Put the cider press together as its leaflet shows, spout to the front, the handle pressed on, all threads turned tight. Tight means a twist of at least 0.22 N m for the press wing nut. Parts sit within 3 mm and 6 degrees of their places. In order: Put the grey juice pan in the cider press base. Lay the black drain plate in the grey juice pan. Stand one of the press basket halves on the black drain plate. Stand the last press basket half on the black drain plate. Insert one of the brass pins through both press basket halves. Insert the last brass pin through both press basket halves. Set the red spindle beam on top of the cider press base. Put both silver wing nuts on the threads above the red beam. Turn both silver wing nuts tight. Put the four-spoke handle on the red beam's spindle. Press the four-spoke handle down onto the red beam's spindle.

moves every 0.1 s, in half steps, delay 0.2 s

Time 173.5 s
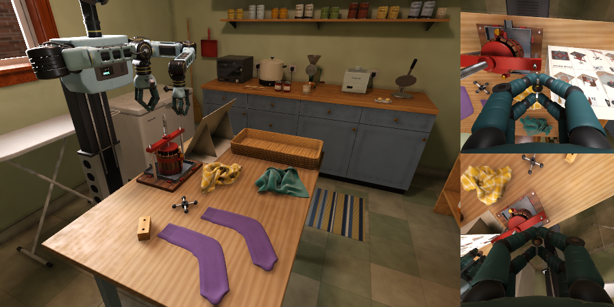C528 R415582512499600501420500440000t518494630i519507630m481505631r481493631e362530457 L438607566500600499535501594000t518507630i519495631m481493630r481506630e439541643

R495522502 L485524500500502500500
R491546501 L474544500500504500500
R487580501500502500500 L472544499
R483602499 L481528499
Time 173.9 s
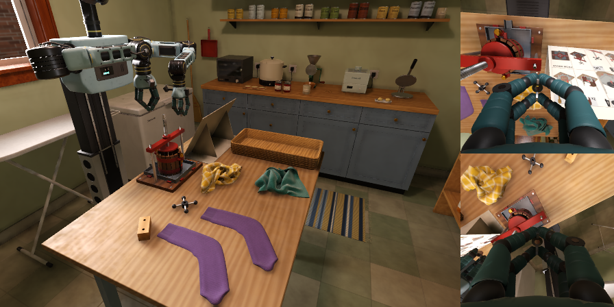C528 R415583513499600501420500440000t518494630i519507630m481505631r481493631e362531457 L438608567500600499536501593000t518507630i519495631m481493630r481506630e439543643

R480616500
R480620500e496548498
R482610501e496542498
R484592502501502498500e499532502
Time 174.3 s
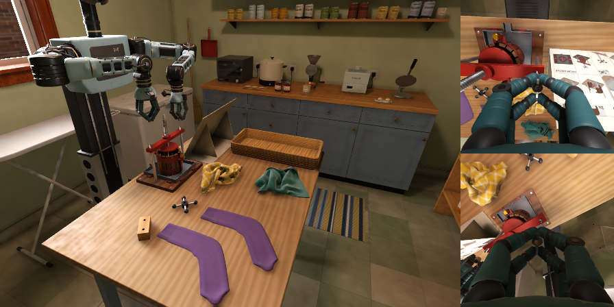C528 R413599512499600501420500441000t518494630i519507630m481505631r481493631e361538456 L435613566500600499537501593000t518507630i519495631m481493630r481506630e439544642

R488562502e499526502
Re499516502
hold
hold
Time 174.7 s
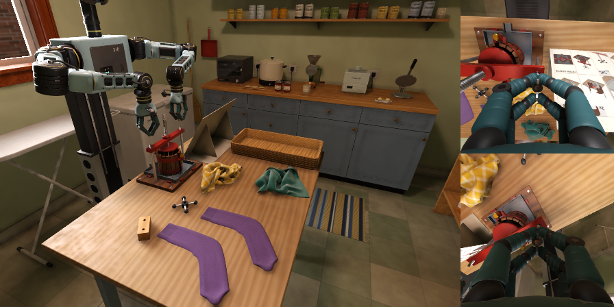C528 R411612512499600501419500441000t518494630i519507630m481505631r481493631e361543456 L435613566500600499537501593000t518507630i519495631m481493630r481506630e439544642

R497500501
hold
R497500501 L497500501
R497506501 L497506501
R497514501498500499500 L498514499
R497522501 L498524499499500502500
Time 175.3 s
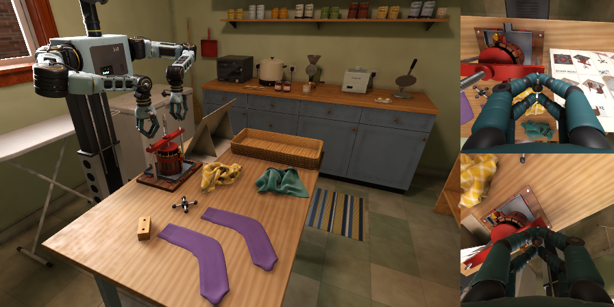C528 R411613512500600501419500441000t518494630i519507630m481505631r481493631e361543456 L435613566500600499537501593000t518507630i519495631m481493630r481506630e439544642

R496530500497500501500 L498530499
R496532498497500501500 L498532499
R498530499 L499530497
R497524501498500499500 L498524499
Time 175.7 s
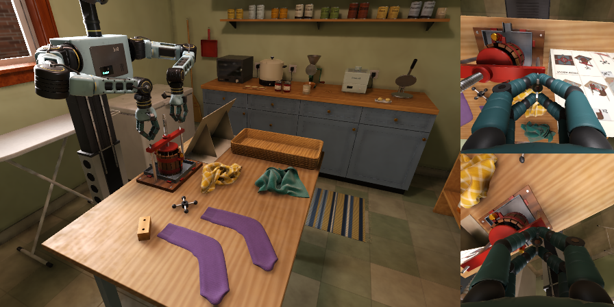C528 R411617512500600500419500441000t518494630i519507630m481505631r481493631e362545457 L435617566499600499537502593000t518507630i519495631m481493630r481506630e439546641

R497518501 L498520499i500546449r500455448
R497514501 L497514501
R497512501 L497512501
R497512501 L497510501
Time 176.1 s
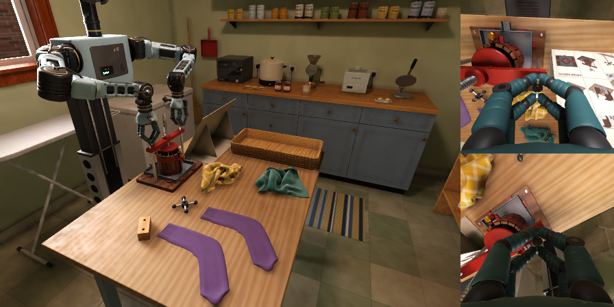C528 R411621512500600499419499441000t518494630i519507630m481505631r481493631e362546457 L435621566499600499537502593000t518507630i519495631m481493630r481506630e439548641

L500512500
R500508500
hold
hold
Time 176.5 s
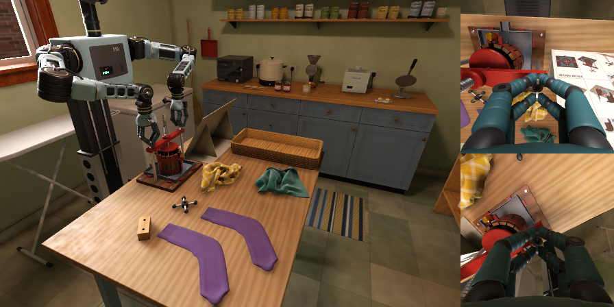C528 R411623512500600499419499441000t518494630i519507630m481505631r481493630e362547458 L435623566499600499537502593000t518507630i519495631m481493630r481506630e439549640

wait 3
R500502500 L498502499
R500506500 L498506499501500498500
R501508498503500499500 L498508499
R501510498503506499500t500523486i501461466m501458459r501540463 L498510499503508499500t500475485i500540465m500540463r500460464
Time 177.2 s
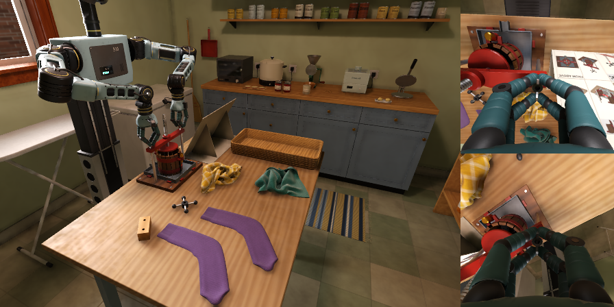C528 R411623512500600499419499441000t518494630i519507630m481505631r481493630e362547458 L435623566499600499537502593000t518507630i519495631m481493630r481506630e439549640

R501508498503544499500t500508496i500484491m500482490r500517491 L498506499501544498500t500491496i500516491m500517491r500484491
R500504500501588498500t500499500i500501500m500501500r500499500e498506499 L499502497501588498500t500501500i500499500m500499500r500501500
R501502498500624500500t500498500i500502500m500501500r500498500 L499502497501624498500e505486493
R500502500500642500500 L499502497500644500500
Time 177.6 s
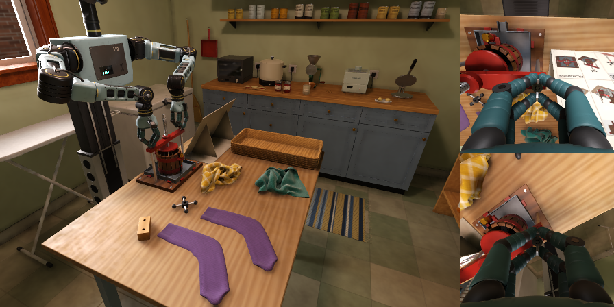C528 R411624512500600500411500455000t518493630i519509630m481507631r481492631e361548458 L435624566500600499552501586000t518509630i519493631m481493630r481508631e439549639

R500502500500650500500 L498502499500652500500
R500502500500652500500m500498499 L498500499500654500500
R498500499500652500500 L497500501498654499500i500503499r500497499e503484493
R498500499500652500500t500499501i500502501r500504501 L498500499498654499500t500495498i500511495m500508497r500490496
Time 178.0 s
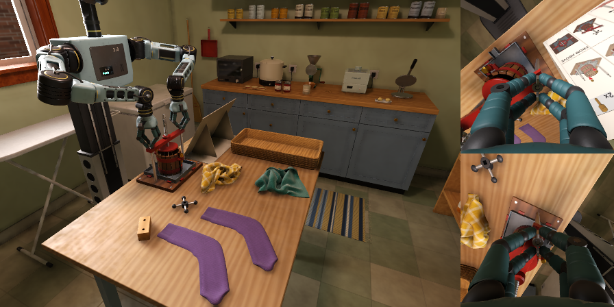C528 R411624512500600500402500519003t518492630i519510630m481510632r481491631e361550457 L435624566500600500593500536001t518509630i519491631m481491630r481509631e440547639

R499500502500652500500m500498499 L500500500498654499500t500481489i500532479m500529481r500469480
R499500502500652500500r500504500e497516503 L500500500500654500500t500470478i500545458m500543461r500456460
R500500500500652500500t500508496i500489495m500486493r500510494 L500498500500654500500t500467473i500547449m500545452r500455451
R500500500500652500500t500523486i500468479m500465476r500530477 L500498500500654500500t500469475r500456452
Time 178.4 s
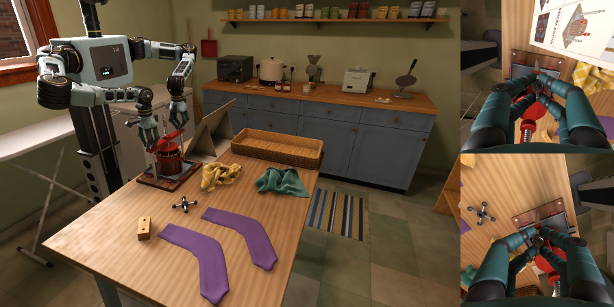C528 R411624512500600500453500588006t518490632i519512631m481511632r481493632e359554458 L435625566499600500586500449000t518507629i519493631m481493630r481506630e440545638

R499500502500652500500t500533475i500456460m500453456r500543457 L502498501498654499500r500456453e502484494
R499498502500652500500t500534473i500456456m500452449r500545451 L502498501498654499500t500469476
R499498502500652500500r500544452e497514503 L503496499496654498500
R499496502500652500500t501532474m500453450 L503496499498654499500
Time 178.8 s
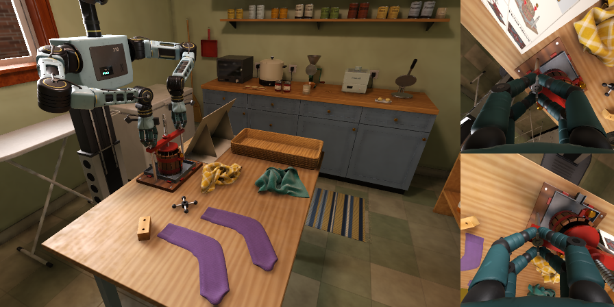C528 R411625512500600500521500598000t518494629i519507629m481508631r481495630e359556458 L434625566499600500532501405000t518506628i519493631m481493630r481506630e441543637

R501496503502652501500 L503496497498654499500
R501496503502652501500 L503496497498656499500e502482494
R501496503502652501500 L502496496498656499500
R501496503500652500500 L502496496498654499500
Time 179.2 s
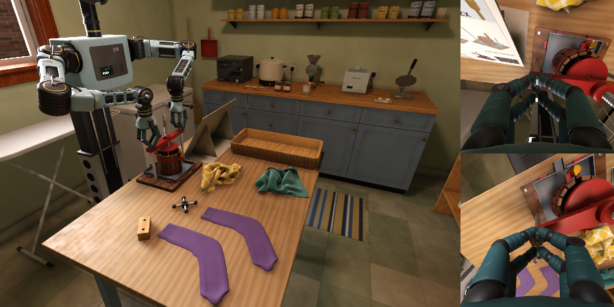C528 R411625512500600500589500545000t519494629i519507629m481507630r481495630e358559458 L434625566499600501445500417000t518506628i519493631m481493630r481506630e441541636

R501496503501652498500e496518505 L502496494498654499500
R502496501501650498500 L502496494497654501500
R502496501501650498500 L500496494497654501500e502486494
R502496501501652498500 L500496494497654501500
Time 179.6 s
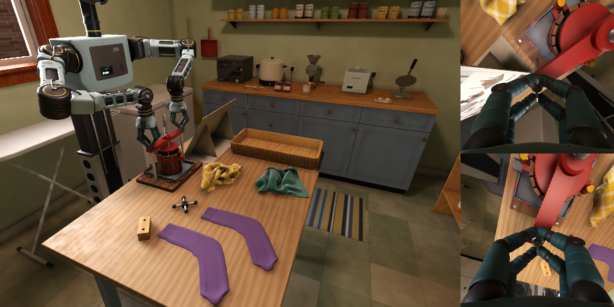C528 R411625512500600499597500477000t519494629i519507629m481507630r481495630e356562459 L435625567500600501404500472000t518506628i519494630m481493630r481506630e441539635

R502496501501652498500 L499496493497654501500
R502496501501652498500e495518507 L499496493499654502500t501469477
R503496499501652498500 L499496493499656502500
R503496499501648498500 L496496494500650500500
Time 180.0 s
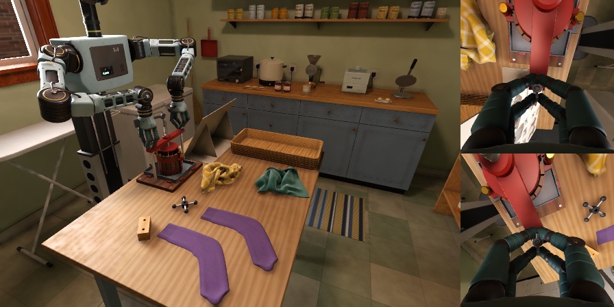C528 R411625512500600500552500415000t519494629i519507629m481507630r481495630e355566460 L435625567500600500413500550000t518506628i519494630m481493629r481506630e441537635

R503496499501624498500 L496496494498626499500e500488494
R503496499501594498500t500526482i500464470m500460466r500538466 L496496494498594499500t500475483i500540465m500538467r500462467
R503496499501560498500t500509495i500485492m500483491r500516491 L495496496499562502500t500491496i500516492m500515492r500485492
R503496499498536499500t500499500i500501500m500501500r500499500 L495496496499536502500t500501500i500499500m500499500r500501500
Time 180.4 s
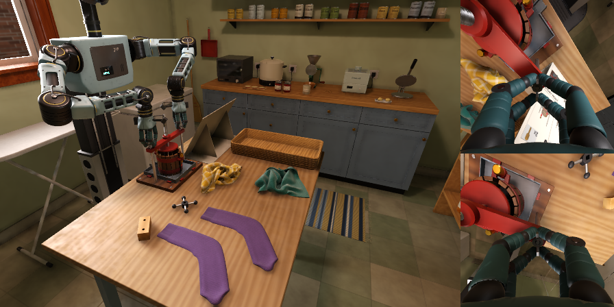C528 R411625512500600500476500403000t519494629i519507629m481508630r481495630e354568461 L435625566500600500476500597000t519507629i519494630m481493629r481506630e441536634

Rt500497500i500503500m500503500r500497500 Lt500503500i500497500m500497500r500503500
Rt500496500i500505500m500504500r500495500 L494498498500508500500t500504500i500495500m500495500r500504500
Rt500484501i500517501m500515500r500482500 L496498498t500516501i500482500m500484501r500515500
Rt500483501i500515501m500516499 L496498498t500518501i500484500r500517499
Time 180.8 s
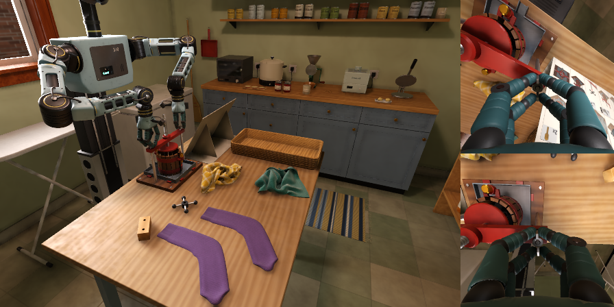C528 R411625512500600500461500408004t518490630i519510629m481512631r481492630e354569461 L435625566500600499491501600003t519510629i519491631m481491630r481511631e441535634

R496498500t500489501i500511502m500511500r500487501 Lt500511501i500488500r500514500
Ri500504501m500504500 Lt500503501r500505500
Li500499500
hold
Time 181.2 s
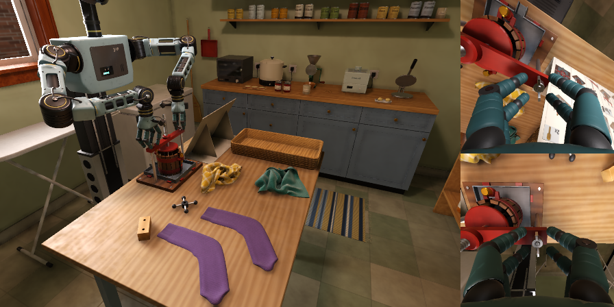C528 R411625512500600500461500408032t518475631i519524631m481525631r481476631e354569461 L435625565500600500492500600033t519525631i519476631m481477631r481526631e441535634

R497500501500492500500 L497500501500492500500
R495500502500478500500 L497500503500476500500
R495500502500446500500 L496500505500446500500
R495498502500408500500 L496498505500408500500
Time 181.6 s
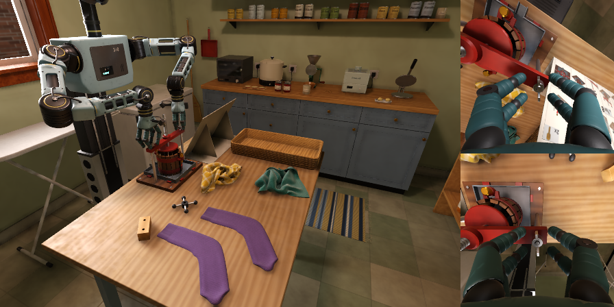C528 R411625512500600499463499407033t518476631i519524631m481525631r481476631e354569461 L435625566500600500490500600033t519525631i519475631m481476631r481525631e441535634

R497498501500376500500e508476490 L497498503500376500500
R497498501500358500500 L498498504500356500500
R498500499500350500500 L499500502500348500500e500510500
R497500501502346501500 L497500501500344500500
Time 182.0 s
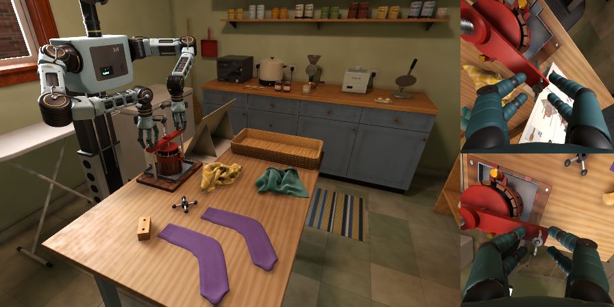C528 R411625512500600499518499402033t518476631i519524631m481525631r481475631e355566460 L435625566500600500439500579033t519525631i519475631m481476631r481525631e441537635

R497498501502346501500 L497500501500344500500
R497498501502346501500 L497498501500342500500
R497498501500346500500e511474494 L497498501500342500500e498508504
R499498502500344500500 L497498501500342500500
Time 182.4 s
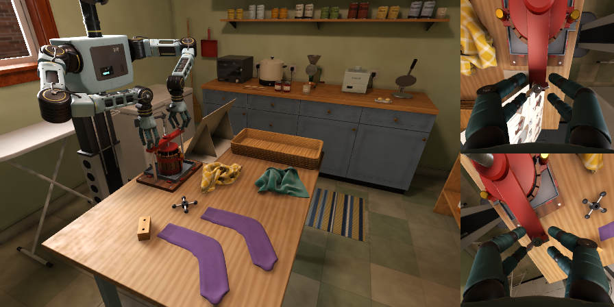C528 R411625512500600500583500444033t518476631i519524631m481525631r481475631e356563459 L435625566500600500400500509033t519525631i519475631m481476631r481525631e441538636

R499498502500344500500 L497500501500342500500
R497500501500344500500 L499500502500344500500
R498500499500344500500 L499500502500344500500
R498500499500346500500e508478497 L497498501500344500500e499510502
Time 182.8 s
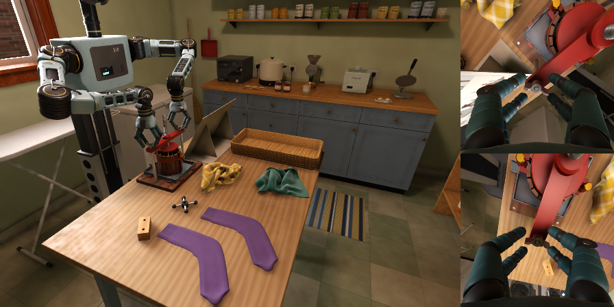C528 R411625512500600500599500513033t518476631i519524631m481525631r481475631e357560458 L435625566500600500419500441033t519525631i519475631m481476631r481525631e441540636

R497498501500346500500 L497498501502342501500
R497498501500346500500 L497498501500342500500
R497498501500344500500 L497500501500342500500
R497498501500344500500 L497500501500342500500
